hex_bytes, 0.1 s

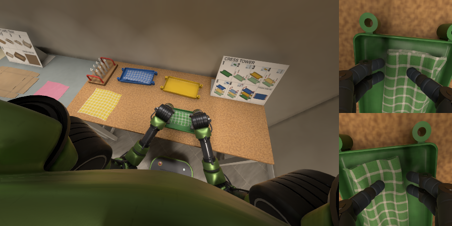R 168 734 300, 1 100 4, -24 4 -97, 33, tips 0 -26 146, 12 25 147, -12 24 147. L -8 734 343, 1 100 3, 23 -3 97, 33, tips 0 26 145, 12 -25 147, -12 -24 147. Base. Camera 775, 0 89 46, 100 0 0

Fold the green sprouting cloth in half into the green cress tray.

800800800800800800BBC8008008008008008008008008008057FC7FE800800800BBB800800800800800800800800800800800800
